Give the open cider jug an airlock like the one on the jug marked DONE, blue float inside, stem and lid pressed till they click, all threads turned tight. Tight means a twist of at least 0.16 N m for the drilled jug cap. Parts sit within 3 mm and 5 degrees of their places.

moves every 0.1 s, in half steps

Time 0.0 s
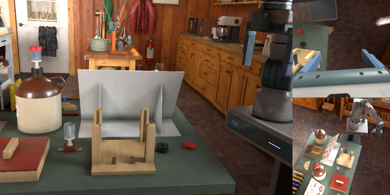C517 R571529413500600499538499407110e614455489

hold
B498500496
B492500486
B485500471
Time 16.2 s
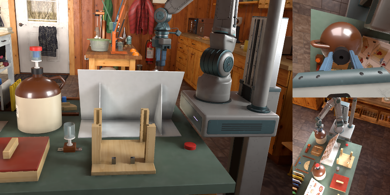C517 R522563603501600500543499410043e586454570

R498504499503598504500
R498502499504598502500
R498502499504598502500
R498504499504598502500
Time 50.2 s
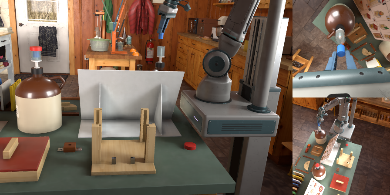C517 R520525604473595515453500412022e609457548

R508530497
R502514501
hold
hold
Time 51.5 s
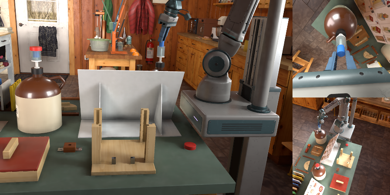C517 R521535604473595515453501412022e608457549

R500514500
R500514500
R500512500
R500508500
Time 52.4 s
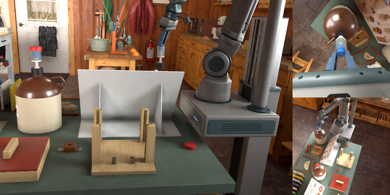C517 R521538604473595515453501412022e607457549

R500500500500498500540
R500500500500500500526
hold
R500488500
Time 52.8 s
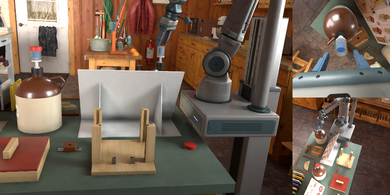C517 R521538604473595515454501411066e607457549

R500468500
R500452500
R500446500
R500456500
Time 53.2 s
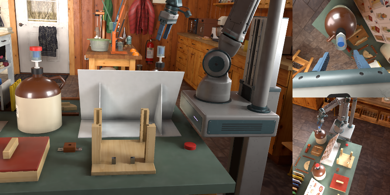C517 R521530604473595515454501411066e609458548

R500478500
hold
hold
R500500500
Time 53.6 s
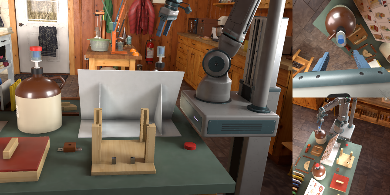C517 R521527604473595515454501411066e609458548

B498500504
B492500515
B484500531
B476499548
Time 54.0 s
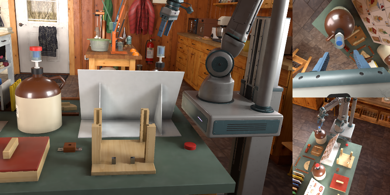C517 R523527600473595513458501409066e613458549

R503500499 B469498561
B464498570
R500500500 B461497574
B460497576
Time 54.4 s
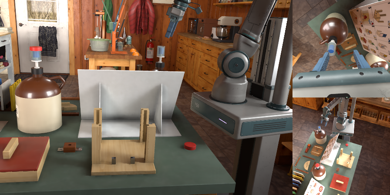C517 R529527588470595508477501403066e627458556

B462497573
B466498564
B471498554
B478499541
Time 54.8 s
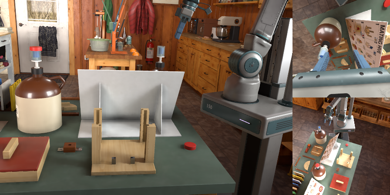C517 R538527579469595502495501400066e640458565

R500500500 B487499525
hold
R497500501
hold
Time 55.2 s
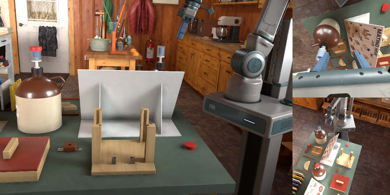C517 R539527578469595501498501400066e643458568

hold
hold
hold
R509510482
R520522461499502497500
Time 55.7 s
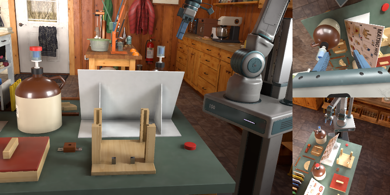C517 R540527577470595501498501400066e644458568

R533538436499510493500
R541550420498516490500
R549562408497520487500
R553566401498522486500
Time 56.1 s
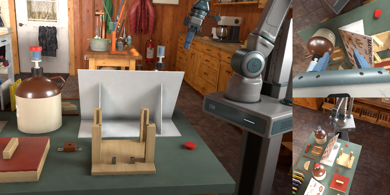C517 R546535564475597503490500401066e646459565

R549570399497522485500
R545572399495522484500
R539578401495522484500
R532582402495522484500
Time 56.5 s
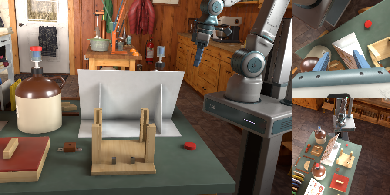C517 R557552541487599504472501404066e640456562

R521588405492522485500
R510594409491522487500
R500598412492516489500
R489602416493510492500
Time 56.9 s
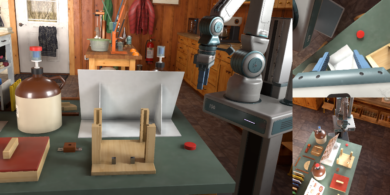C517 R560571523497600502458500409066e616453555

R476604423496506495500
R469606428
R467606432
R469600437
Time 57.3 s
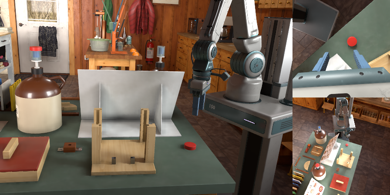C517 R554593508500600501456501410066e583459543

R473588448
R477572461497500501500
R485554477
R491538487
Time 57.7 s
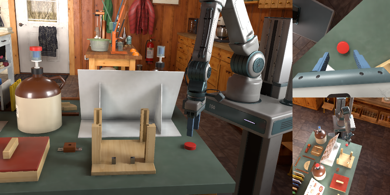C517 R550607500500600500456500410066e569469529

R496520494
hold
hold
R499500502
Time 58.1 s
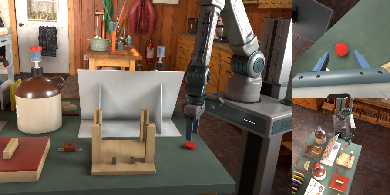C517 R549611499499600499456499410066e567471527

hold
hold
R500514500
R499530502
R497542501
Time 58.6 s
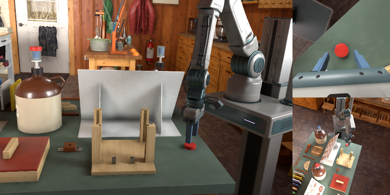C517 R549615499499600500456499410066e566473525

R499542502
R500534500
R500526500
hold
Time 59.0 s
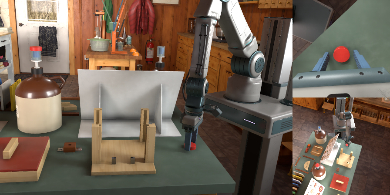C517 R549621499499600499456499410066e562478519

hold
R500500500
hold
R500500500500500500460
R500500500500500500460
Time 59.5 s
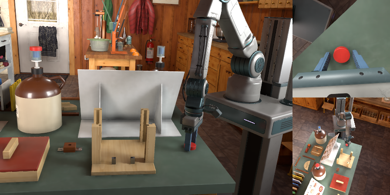C517 R549622499499600499456499410045e562478518

R500500500500500500460
R500500500500500500490
R500494500500500500490
R500474500500500500490
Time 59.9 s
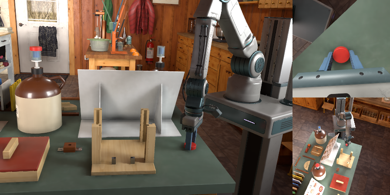C517 R549621499499600499456499410044e562478518

R500448500
R500416500
R500392500
R499374502
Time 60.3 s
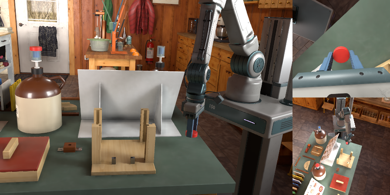C517 R549605499499600499456499410044e570468530

R501368503
R502366501
R500366500
R498364499502500501500
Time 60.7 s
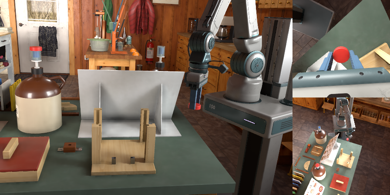C517 R549581499499600499456499410044e590456545

R500364500
R501364503
R497366510501500498500
R491370527
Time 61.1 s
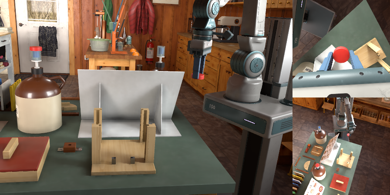C517 R550553500498600500456499410044e609453553

R485378546
R478396574
R470416595
R464444614
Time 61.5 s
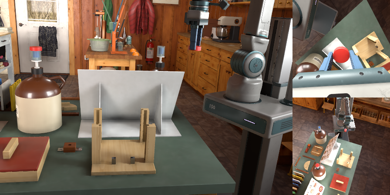C517 R547530511499600499456499410044e621453558

R462468627
R461486630
R461494630
R460500632
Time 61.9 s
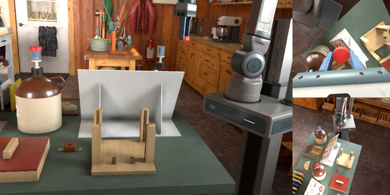C517 R538524540499600499456499410044e624453559

R461502633503500499500
R461502633
R460500632
R460502632
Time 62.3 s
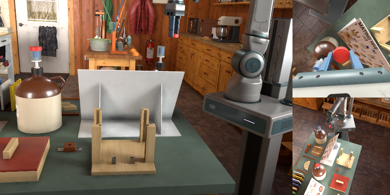C517 R532524563499600500456499410044e617453560

R461506630
R462512627
R465518621
R471528602
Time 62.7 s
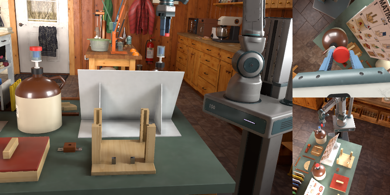C517 R523526593499600500456500410044e604453562

R476536578
R485538546
R493534523
R499520506
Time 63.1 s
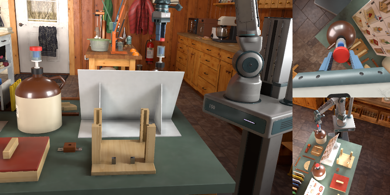C517 R520533604499600501456500410044e596454564

hold
hold
hold
R501502498497500496500
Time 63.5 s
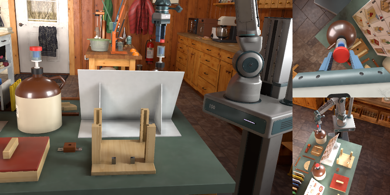C517 R520534604499600501456500410044e596454564

R506504496496500491500
R509506496495500488500
R507508495495500488500
R505510496496500491500
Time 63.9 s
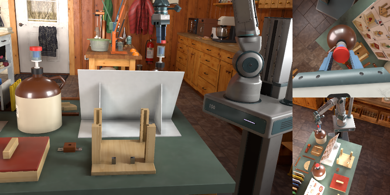C517 R521535603506600498456500410044e592455564

R503512499496500494500
R502512501497500496500
R502510501
R501510498
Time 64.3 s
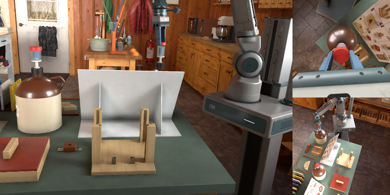C517 R521538603509600496456500410044e590456565

R501510498
R501508498504500506500
R500506500506500514500
R501504498508500515500
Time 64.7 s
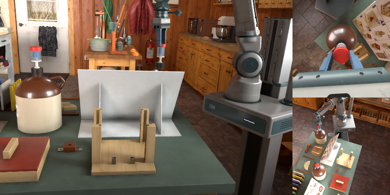C517 R521539603504600498456500410044e593455564

R500506500505500512500
R500506500504500506500
hold
R500500500
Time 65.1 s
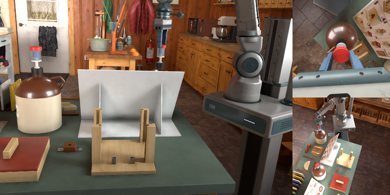C517 R522540603499600501456500410044e596454564

hold
hold
R500500500500500500513
hold
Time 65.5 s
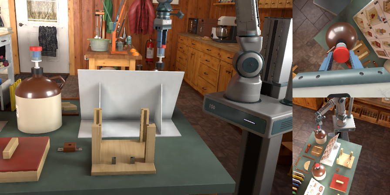C517 R522540603499600501456500410044e596454564

hold
hold
R500494500
R500484500
R500480500
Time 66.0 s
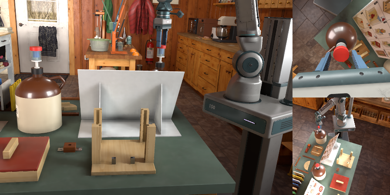C517 R522539603499600501456500410057e596454564

R500482500
R500490500
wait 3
R500500500500500500460
R500500500500500500460
R500500500500500500460
hold
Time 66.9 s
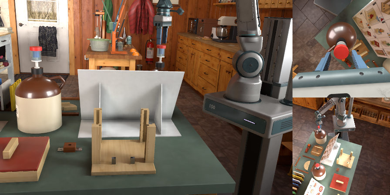C517 R522536603499600501456500410057e597454564

hold
hold
R500500500500500500460
hold
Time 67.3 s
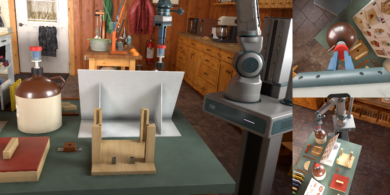C517 R522536603499600501456500410015e597454564

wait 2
R500502500
R500506500
R500510500
R500512500
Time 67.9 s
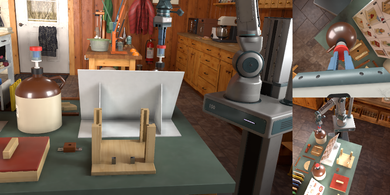C517 R521538603499600501456500410015e597454564

R502512501
R502514501
R500518500
R500522500
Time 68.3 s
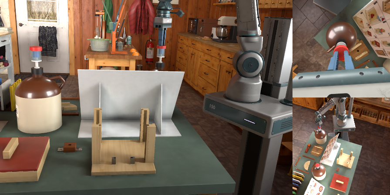C517 R522538603498600501456500410015e596454564

R500526500
R497500501500500500500
R499500502
hold
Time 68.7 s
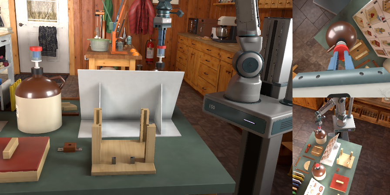C517 R521538603498600501456500410015e596454564

hold
hold
hold
R503478499499500497540
R508454497499500497540
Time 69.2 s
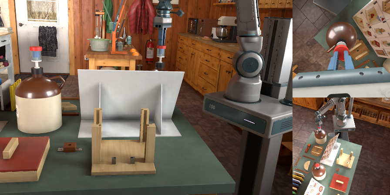C517 R522537603499600500456500410017e597454564

R531438484501500498540
R555440472502500501532
R570456464
R568472467
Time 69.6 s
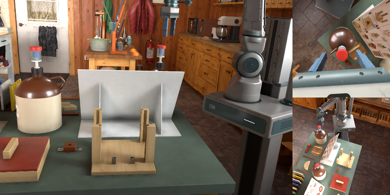C517 R531526598498600501456500410080e610453562

R554486474499500497500
R539490481
R519496489
hold
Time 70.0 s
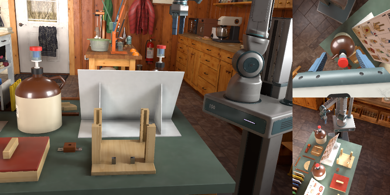C517 R540524594499600501456500410080e620453561

R500500500
hold
hold
hold
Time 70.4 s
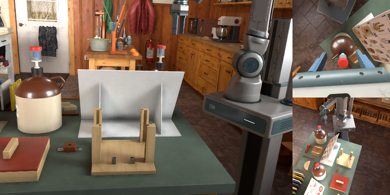C517 R540523594499600501456500410080e620453561

hold
hold
hold
hold
